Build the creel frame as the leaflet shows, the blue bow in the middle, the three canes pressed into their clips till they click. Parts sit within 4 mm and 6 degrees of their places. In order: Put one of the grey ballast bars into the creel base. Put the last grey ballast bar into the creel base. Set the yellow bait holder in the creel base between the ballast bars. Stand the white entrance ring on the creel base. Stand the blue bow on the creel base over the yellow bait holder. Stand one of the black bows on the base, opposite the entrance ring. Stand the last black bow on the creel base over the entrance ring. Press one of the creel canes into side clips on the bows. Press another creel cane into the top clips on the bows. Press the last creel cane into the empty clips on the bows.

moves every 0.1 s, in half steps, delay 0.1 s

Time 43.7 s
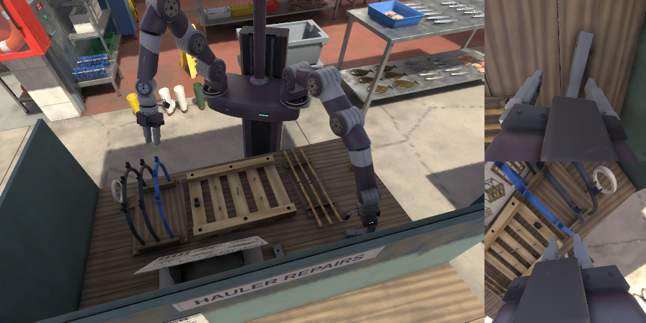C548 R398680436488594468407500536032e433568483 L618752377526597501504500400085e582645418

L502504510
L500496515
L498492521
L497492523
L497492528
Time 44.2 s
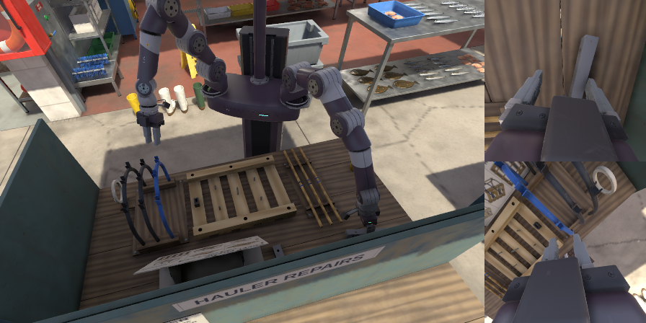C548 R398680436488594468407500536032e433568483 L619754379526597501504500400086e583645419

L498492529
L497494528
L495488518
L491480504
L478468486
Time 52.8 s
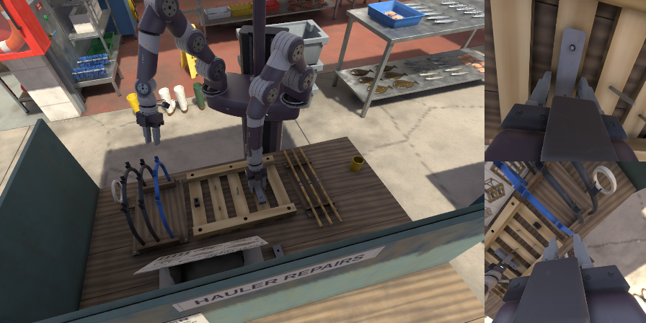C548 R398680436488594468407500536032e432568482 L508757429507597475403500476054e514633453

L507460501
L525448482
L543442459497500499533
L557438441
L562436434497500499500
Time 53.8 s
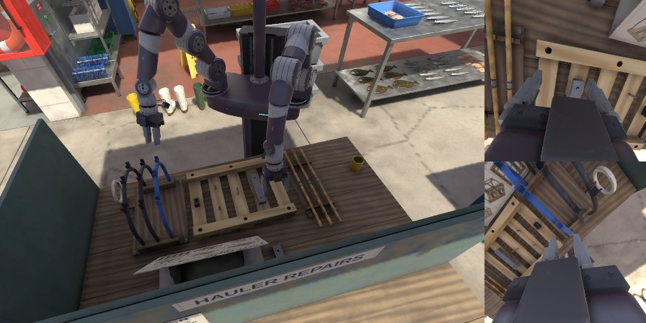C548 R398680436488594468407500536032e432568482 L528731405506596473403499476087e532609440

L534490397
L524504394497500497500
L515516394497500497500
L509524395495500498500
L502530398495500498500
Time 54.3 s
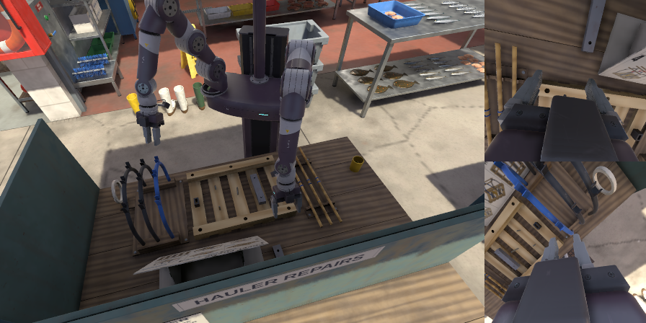C548 R398680436488594468407500536032e432568482 L535730377507595470403500476087e536610420

L497534402495500498500
L497536411
L496528429496500500500
L497518451
L498506472
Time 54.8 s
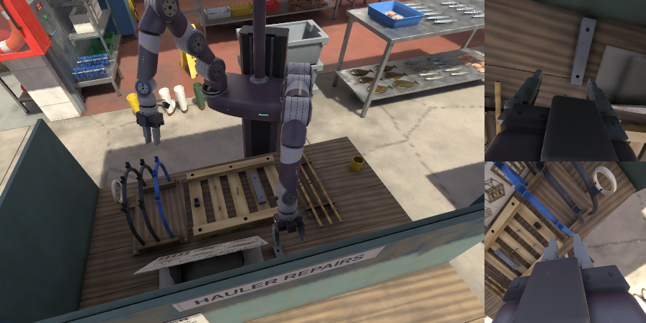C548 R398680436488594468407500536032e432568482 L535739353509594468403501476087e536624406

hold
L499500498
hold
hold
hold
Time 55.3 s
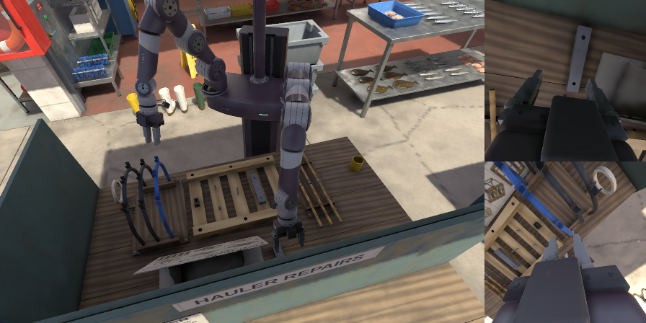C548 R398680436488594468407500536032e432568482 L535740349509594467403500476087e536627405

L502498504
hold
L502504499
L500516491
L499532478
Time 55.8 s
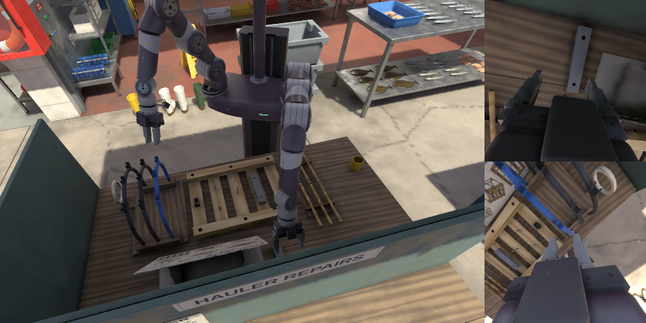C548 R398680436488594468407500536032e432568482 L535741349509594467403500476087e536628405

L499550465
L500558462498498501500
L501558469
L503548477
L504536485
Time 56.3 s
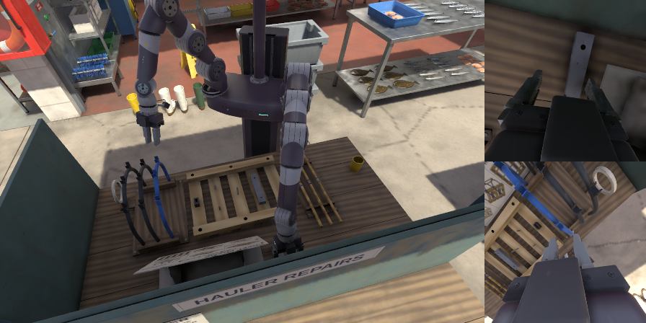C548 R398680436488594468407500536032e432568482 L534755340509594468403500475087e537647405

L503520492
L501508497
hold
hold
L501498502500500500460
L503498501500500500460
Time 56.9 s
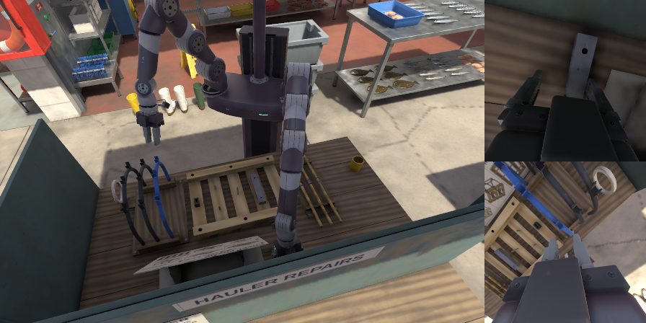C548 R398680436488594468407500536032e432568482 L535760338509594467403500475087e537656406

L502498504500500500460
L504500505500500500460
L503498503500500500460
L503498503500500500490
L503498503500500500490
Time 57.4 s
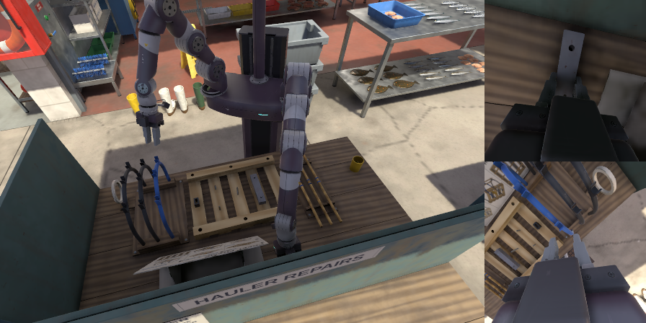C548 R398680436488594468407500536032e432568482 L534760338509594467403500475034e537656407

L503498503500500500490
hold
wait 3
L505480506
L509460511
L517434512
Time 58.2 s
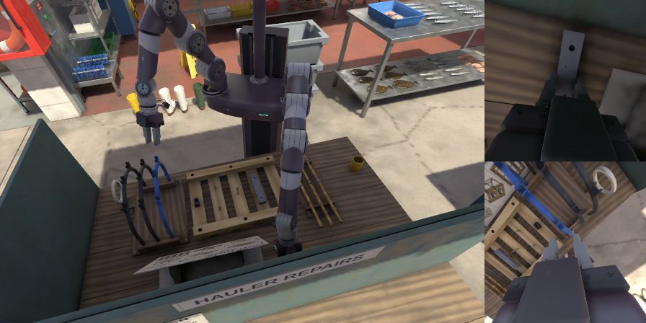C548 R398680436488594468407500536032e432568482 L536758340509594467403501475034e538655406

L524422524
L528406538
L527400549
L507414563
L479436575
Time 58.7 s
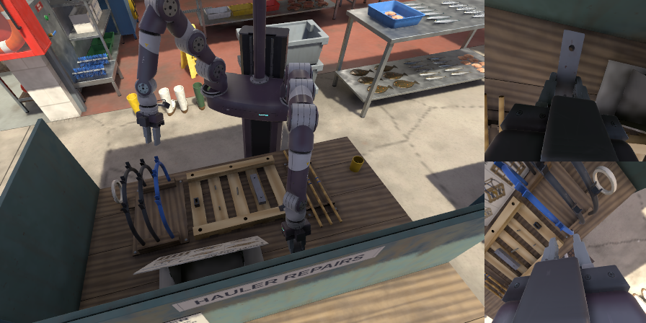C548 R398680436488594468407500536032e432568482 L542738349509594467403500475034e541627405

L455454584500500500500e466440531
L439466589e455454536
Re503502501 L431476589e448470546
L429484585e445480549
L428488583
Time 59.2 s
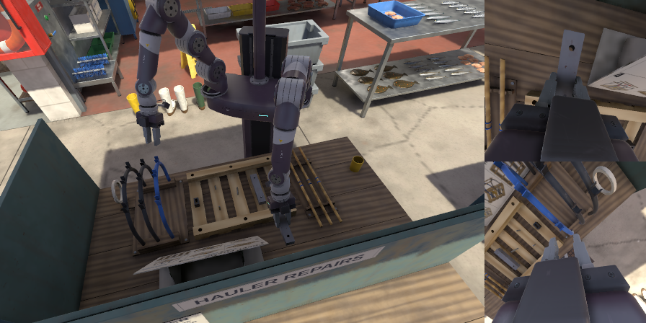C548 R398680436488594468407500536032e433568483 L528730371509594467403501475034e532612415

L425492580
L421494578
L422496575
L419496574
L418498570
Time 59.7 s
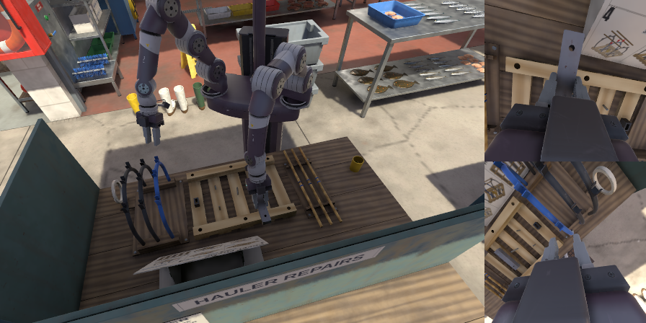C548 R398680436488594468407500536032e433568483 L508730392509594467403501475034e516610428

L416500567501502502500
L412504562
L409508557
L406510549
L405514541
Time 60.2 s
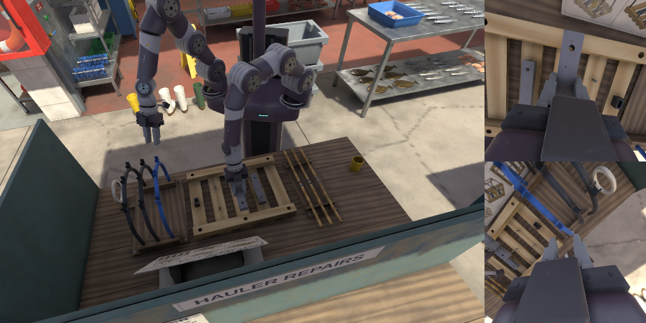C548 R398680436488594468407500536032e433568483 L484733408509594468403501475034e498612440

L404518535499502503500
L413522531
L428522526
L453522517
L476522509
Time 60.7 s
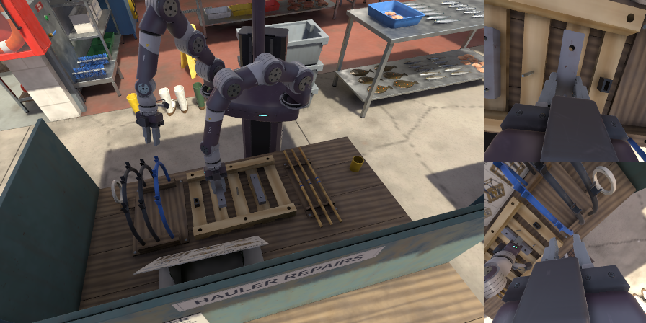C548 R398680436488594468407500536032e433568483 L462741416509594467403501476034e483622449

L491512504
hold
hold
L501492502
hold
hold
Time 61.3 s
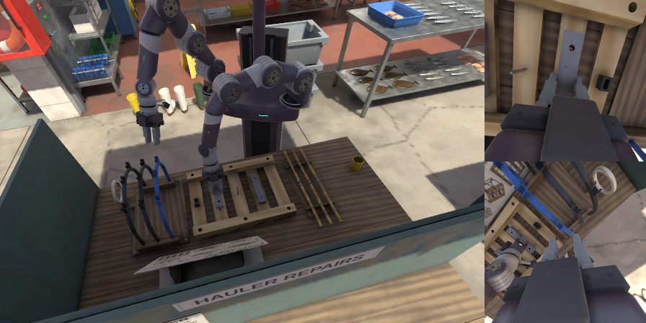C548 R398680436488594468407500536032e433568483 L460745417508594467403500476034e482627450

hold
hold
hold
L505492502
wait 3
L500498500
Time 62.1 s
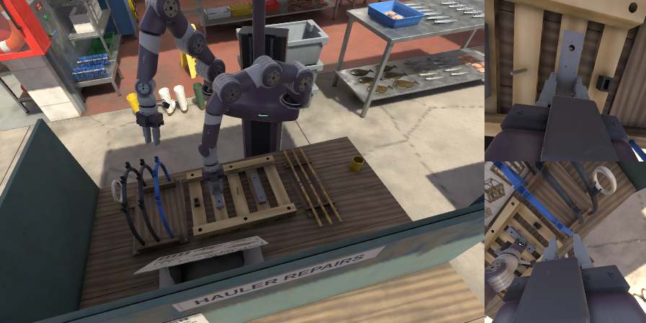C548 R398680436488594468407500536032e433568483 L460745417508594467403500476034e482627449

L499506498
L500510500
L501512502
L502516504
L503522503
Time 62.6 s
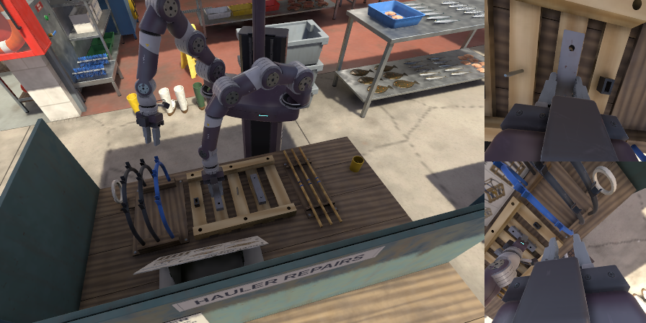C548 R398680436488594468407500536032e433568483 L460748416508594467403500476034e481631449

L505522502
L503520503
L503514503
L503506503
L503498503
